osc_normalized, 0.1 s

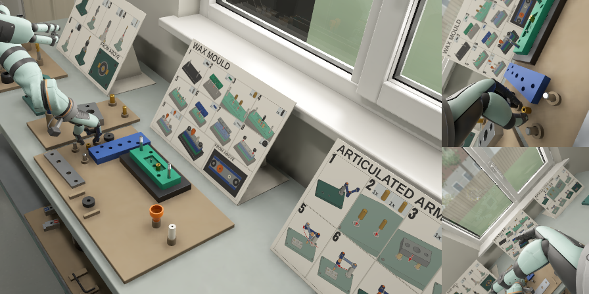R 352 101 502, 20 96 -18, 88 -26 -40, 81, tips 13 -10 103, 18 89 104, 3 90 105. L 440 369 41, -4 20 -98, -99 -17 0, 11, tips 13 -22 104, 13 -56 106, 5 -36 62. Camera 419 -736 827, 28 76 -59, 95 -29 9

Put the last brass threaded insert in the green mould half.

[0.000, 0.000, 0.000, 0.000, 0.000, 0.000, -1.00, 0.000, 0.000, 0.000, 0.000, 0.000, 0.000, 0.000, 0.000, 0.000, -0.001, 0.000, -0.017, 0.000, 0.000, 0.000, 0.70, 0.000, 0.000, 0.000, 0.000, 0.000, 0.000, 0.000, 0.000, 0.000]
